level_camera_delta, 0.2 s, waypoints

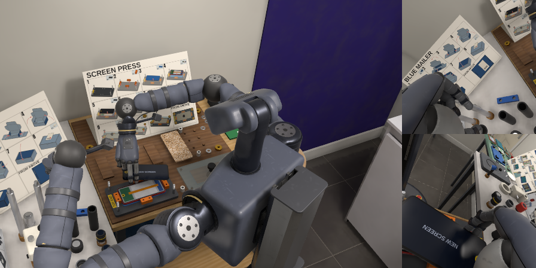R -143 1212 1083, 2 100 -5, 12 -5 -99, 69, tips 15 3 124, 24 87 125, 6 87 125, -10 43 55, -22 42 51. L -286 990 846, 0 100 0, 54 0 -84, 14, tips 15 -27 124, 15 -67 125, 6 -43 74, -10 -40 66, -21 -39 60. Base. Camera 1311, 5 68 73, 100 -7 0

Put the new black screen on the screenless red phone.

R493518463500476499485t501514500i499492500m500493499r500499500l500500500 L500500500500500500500t500500500i500500500m500500500l501500500 B500500500
